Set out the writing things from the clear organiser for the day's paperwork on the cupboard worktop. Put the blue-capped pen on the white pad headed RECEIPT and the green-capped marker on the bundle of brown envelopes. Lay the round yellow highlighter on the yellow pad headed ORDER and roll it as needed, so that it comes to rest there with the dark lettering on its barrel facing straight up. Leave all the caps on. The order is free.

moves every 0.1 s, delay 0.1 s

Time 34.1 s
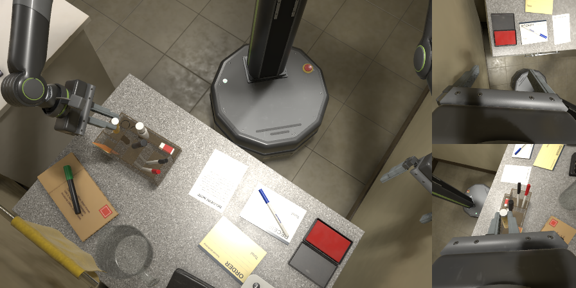C572 R444723335561579503489513401015e421660403 L604725290465592484432486572110e626704366

R511486494493485507500
R512492492491486507500
R514498491490487506500
R514502491489487506500
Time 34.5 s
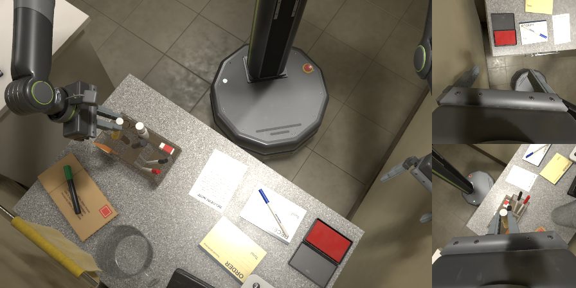C572 R448718331551586507511502401015e422660400 L604725290465592484432486572110e626704367

R514504491488487506500
R514506490488487506500
R514508490488487505500
R514509490488487505500
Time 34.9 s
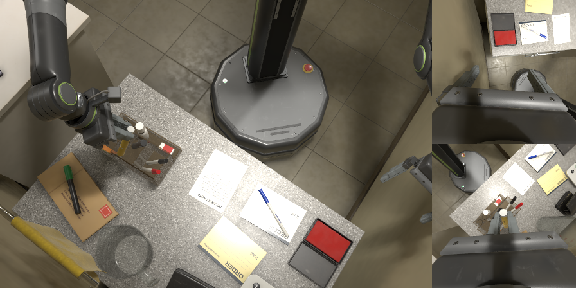C572 R454721326542591501532487406015e423666398 L604725290465592484432486572110e626704367

R515509490488488506500
R515509490487488506500
R516509489487488505500
R516509488487488505500
